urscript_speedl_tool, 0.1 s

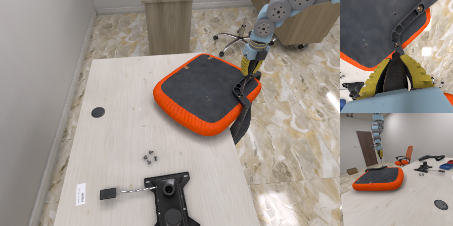R 331 608 712, 0 100 0, 95 0 30, 17. Base. Camera 854, -1 78 63, 100 2 0

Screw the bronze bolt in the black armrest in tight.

speedl(in_tool([0.005, 0.002, 0.000, -0.01, -0.01, 0.95]), a=5)
rq_move(243)
set_base([0.000, 0.000, 0.00])
